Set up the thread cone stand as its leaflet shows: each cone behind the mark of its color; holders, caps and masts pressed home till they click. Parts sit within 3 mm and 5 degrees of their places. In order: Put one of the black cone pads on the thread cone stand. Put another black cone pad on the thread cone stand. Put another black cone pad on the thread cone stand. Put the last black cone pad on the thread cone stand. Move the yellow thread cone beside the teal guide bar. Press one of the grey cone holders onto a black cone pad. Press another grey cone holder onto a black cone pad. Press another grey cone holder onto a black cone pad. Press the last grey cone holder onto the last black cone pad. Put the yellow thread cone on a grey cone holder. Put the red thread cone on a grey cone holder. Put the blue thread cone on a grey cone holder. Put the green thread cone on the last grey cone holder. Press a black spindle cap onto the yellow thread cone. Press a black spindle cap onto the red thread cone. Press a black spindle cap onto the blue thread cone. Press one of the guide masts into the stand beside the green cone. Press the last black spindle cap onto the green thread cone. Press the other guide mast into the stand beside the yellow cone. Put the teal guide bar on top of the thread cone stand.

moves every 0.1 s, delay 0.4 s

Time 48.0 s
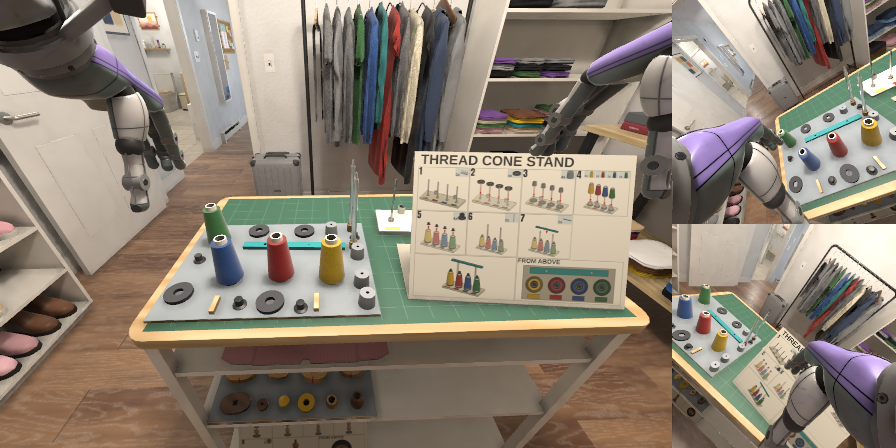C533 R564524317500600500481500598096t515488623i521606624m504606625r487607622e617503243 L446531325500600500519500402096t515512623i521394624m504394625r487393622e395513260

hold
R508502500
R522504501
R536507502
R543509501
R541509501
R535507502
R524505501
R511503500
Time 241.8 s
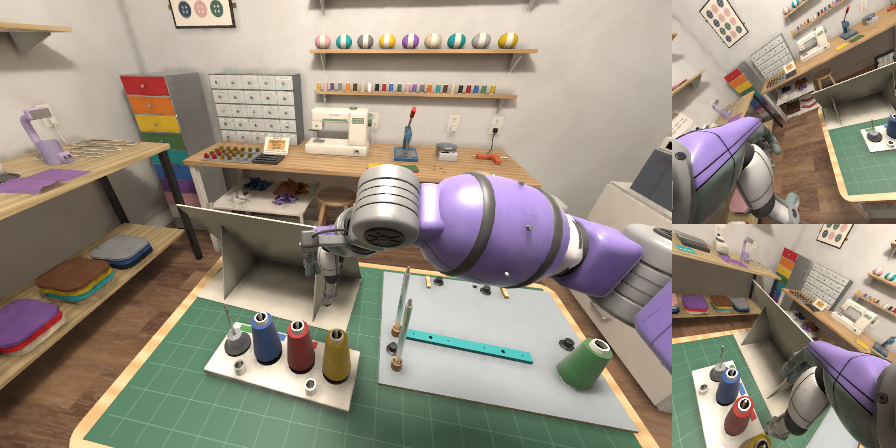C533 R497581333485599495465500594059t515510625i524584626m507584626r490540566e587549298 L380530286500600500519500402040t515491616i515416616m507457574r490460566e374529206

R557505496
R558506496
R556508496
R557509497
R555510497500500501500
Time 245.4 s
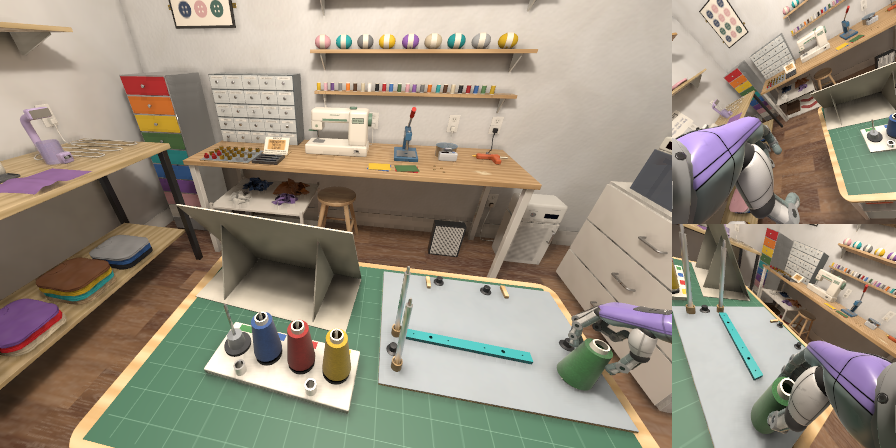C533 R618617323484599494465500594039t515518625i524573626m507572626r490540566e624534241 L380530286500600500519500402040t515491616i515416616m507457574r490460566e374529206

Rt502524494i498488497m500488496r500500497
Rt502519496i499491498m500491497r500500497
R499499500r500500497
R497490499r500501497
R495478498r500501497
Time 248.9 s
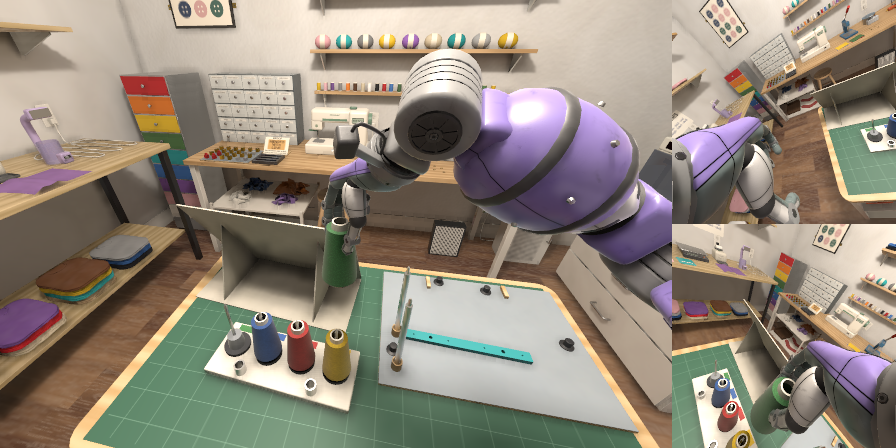C533 R494557334484599493465501594036t515520624i524571625m506571625r490543556e575542305 L380530286500600500519500402040t515491616i515416616m507457574r490460566e374529206

R447508507
R450515507
R456524506
R464531505
R475537504
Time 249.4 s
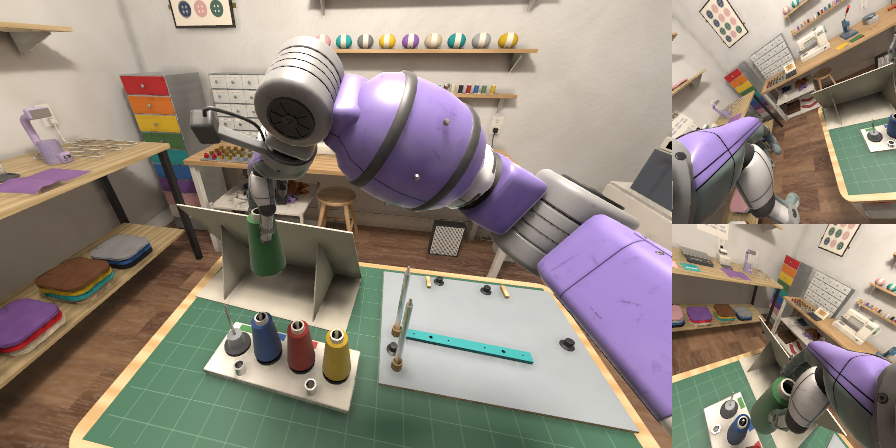C533 R465556337485599493465501594036t515520624i524571625m506571625r490543556e548538310 L380530286500600500519500402040t515491616i515416616m507457574r490460566e374529206

R485538503e492517497
R493534502
R498524501
R500514500
hold
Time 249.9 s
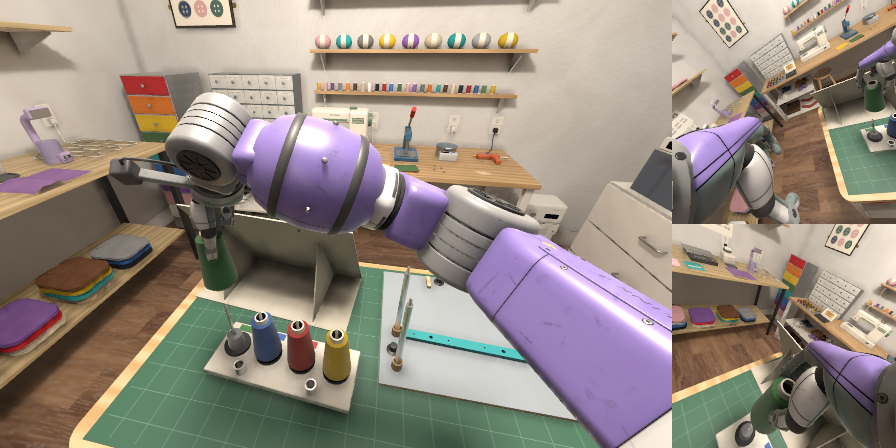C533 R446569340485599493465501594036t515520624i524571625m506571625r490543556e535543309 L380530286500600500519500402040t515491616i515416616m507457574r490460566e374529206

hold
hold
hold
R501509500
R501519499501500499500
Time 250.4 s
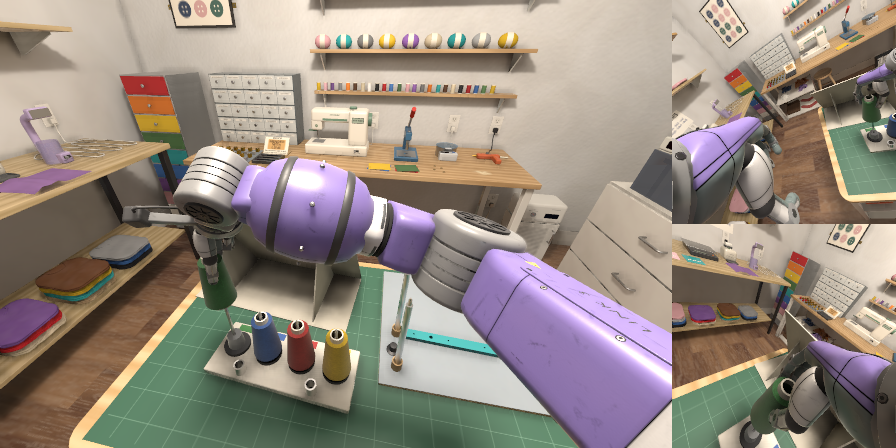C533 R444580340484598494465500594036t515520624i524571625m506571625r490543556e534549308 L380530286500600500519500402040t515491616i515416616m507457574r490460566e374529206

R501530499
R500535500
R500538500
R500535500e502515496
R500529500
R501521500
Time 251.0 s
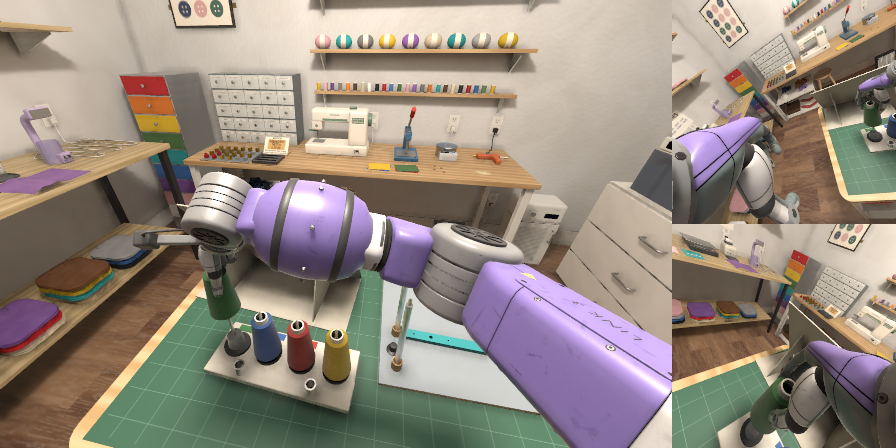C533 R445591340485599494465500594036t515520624i524571625m506571625r490543556e535555307 L380530286500600500519500402040t515491616i515416616m507457574r490460566e374529206

R501515500
R500512500
R500510500
R500510499
R500511500
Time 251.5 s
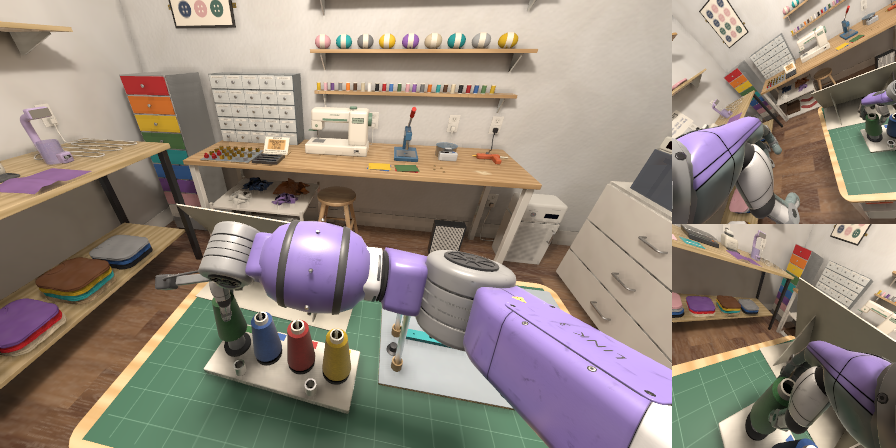C533 R445605340485599494465500594036t515520624i524571625m506571625r490543556e536562305 L380530286500600500519500402040t515491616i515416616m507457574r490460566e374529206

R500510500
R500509500
R500508500
R500506500t503527493i497486497m500487496
hold
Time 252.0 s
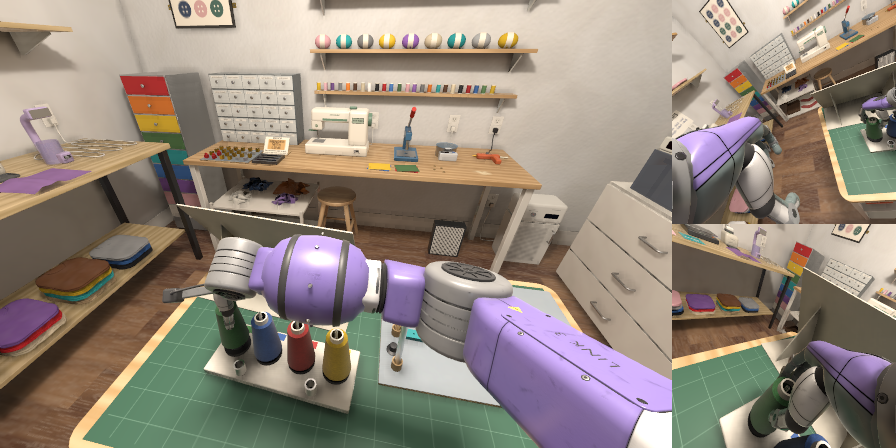C533 R445611340485599494465500594036t515520624i524571625m506571625r490543556e535564304 L380530286500600500519500402040t515491616i515416616m507457574r490460566e374529206

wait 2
R500500500t501514497i499493498m500493498
Rt499500500i501500500m500499500
R500499500t500499500i500501500m500501500
Rt500499500i500502500m500502500
Rt500499500i499502500m500502500
Rt500498500i500503500m500503500
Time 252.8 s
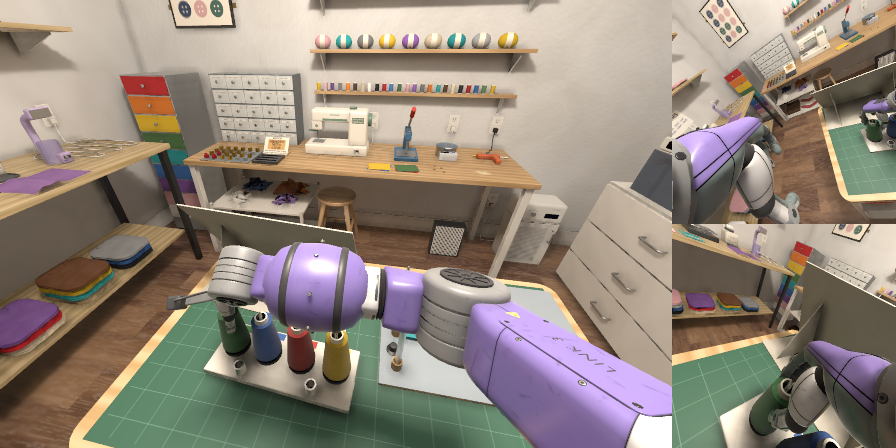C533 R445613340485599494465500594037t515520624i523571625m506571625r490543556e535566304 L380530286500600500519500402040t515491616i515416616m507457574r490460566e374529206

Rt500493500i500508500m500509500r500499504
Rr500499505
Rt501496500r500499505
Ri501502500r500499505
R500498500t500505500i501497500m500496499r500498506
